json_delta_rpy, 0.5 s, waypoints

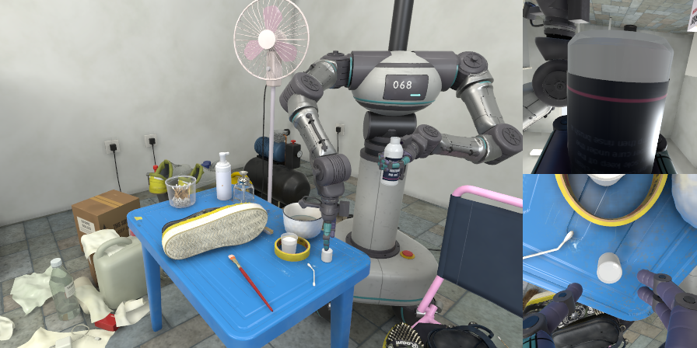R 395 -205 505, -3 3 -100, -98 18 3, 42, tips 0 -27 96, 8 26 97, -8 26 97. L 382 -100 683, 72 -67 -14, 68 73 0, 0, tips 0 -5 89, 8 5 90, -8 5 90. Camera 1055 -283 904, -93 -11 -35, -12 99 0

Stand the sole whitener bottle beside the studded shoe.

{"right": {"position": {"x": -2.9, "y": 8.3, "z": 105.3}, "rotation": {"roll": 1.0, "pitch": -2.5, "yaw": -13.0}, "grip": 0.51, "thumb": {"thumb_x": 0.0, "thumb_y": -0.2, "thumb_z": 0.0}, "index": {"index_x": 0.0, "index_y": 0.7, "index_z": 0.0}, "middle": {"middle_x": 0.0, "middle_y": 0.5, "middle_z": 0.0}}, "left": {"position": {"x": -0.5, "y": 0.1, "z": -0.5}, "rotation": {"roll": 0.5, "pitch": 0.4, "yaw": 0.0}, "thumb": {"thumb_x": 0.0, "thumb_y": -17.9, "thumb_z": -13.2}, "index": {"index_x": 0.0, "index_y": 17.1, "index_z": -13.1}, "middle": {"middle_x": 0.0, "middle_y": 15.9, "middle_z": -11.5}}}
